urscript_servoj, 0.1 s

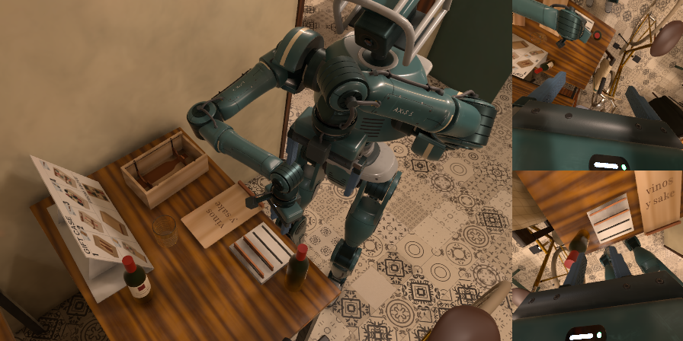R joints 76 20 -79 104 -102 99 108, 398 -23 1038, 0 0 -100, -42 -91 0, 42. L joints 135 8 -103 48 128 -115 44, 475 78 1420, 0 0 -100, 0 100 0, 110. Torso joints 499. Base. Camera 936 234 2025, -52 -33 -79, -57 82 4
servoj([1.3192, 0.3427, -1.3813, 1.8232, -1.7793, 1.7292, 1.8783]) # right
rq_move(157) # right
servoj([2.3565, 0.1357, -1.7906, 0.8375, 2.2391, -2.0090, 0.7662]) # left
rq_move(0) # left
set_torso([0.499])
set_base([0.000, 0.000, 0.0000])

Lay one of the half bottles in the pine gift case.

servoj([1.3491, 0.1736, -1.3892, 1.6925, -1.7735, 1.7291, 1.8143]) # right
set_base([0.000, 0.000, -0.0002])
